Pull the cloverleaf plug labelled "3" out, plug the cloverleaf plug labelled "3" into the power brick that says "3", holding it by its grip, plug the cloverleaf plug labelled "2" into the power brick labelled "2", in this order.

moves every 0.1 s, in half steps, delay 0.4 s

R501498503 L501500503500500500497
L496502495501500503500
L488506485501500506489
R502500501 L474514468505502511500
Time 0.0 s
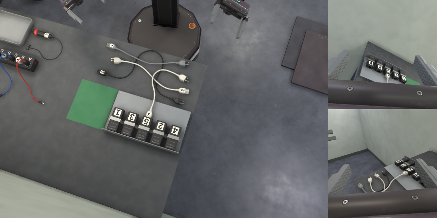C575 R424756416573507432432506427110e371775536 L548757395465507407415457529110e552805507

L455524448509504518483
L439532432513504521500
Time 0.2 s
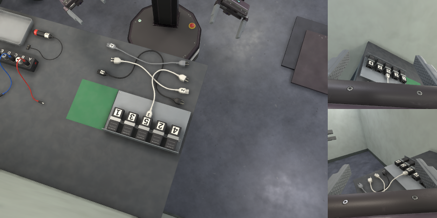C575 R424755417573507432432506427110e371775536 L548757395465507407415456529110e551805507

L427540426517506518491e467508442
L418546425521510512500e474504434
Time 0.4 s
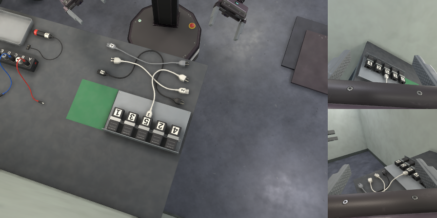C575 R424756417573507432432506427110e371775536 L545759391464507407417452529099e550805505

L413550429523514506491e487498431
L412554433523516498500e494494431
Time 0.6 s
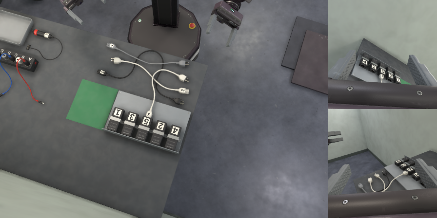C575 R424756416573507432432506427110e371775536 L538763384462508408421445528089e547806500

L412556438524516492491e497490426
L411560442525518485500e499486422
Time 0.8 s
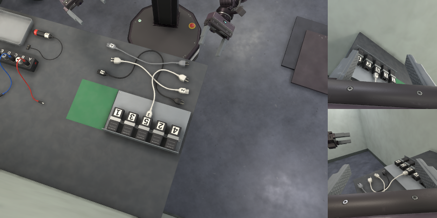C575 R424756416573507432432506427110e371775536 L529768375458514410425439526080e544807492

L409564446523518480491e499480420
L411568449524518475500e496474417
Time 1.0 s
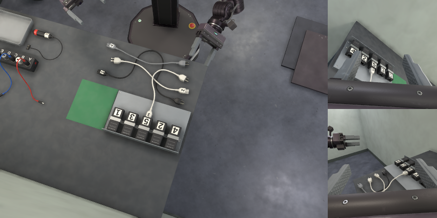C575 R424756416573507432432506427110e371775536 L519774367452521415427437525071e543806485

L416570453524518468493e493466413
L420576453522518460500e490460411
